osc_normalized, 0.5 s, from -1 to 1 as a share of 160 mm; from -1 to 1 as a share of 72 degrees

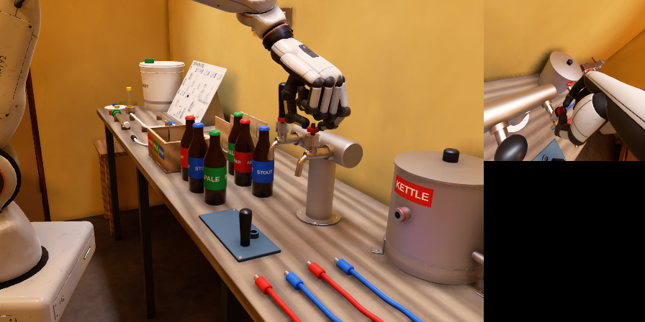R 661 173 244, 1 2 -100, 82 -58 0, 7, tips 24 44 155, 25 83 157, 9 62 94, -14 58 84, -31 58 76. Base. Camera 449 -704 467, 7 95 -31, 100 -6 1

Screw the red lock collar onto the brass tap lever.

[-0.020, 0.008, 0.005, -0.006, 0.002, -0.617, 1.00, 0.000, 0.000, 0.000, 0.000, 0.000, 0.000, 0.000, 0.000, 0.000, 0.000, 0.000, 0.000, 0.000, 0.000, 0.000, 0.000, 0.000, 0.000]
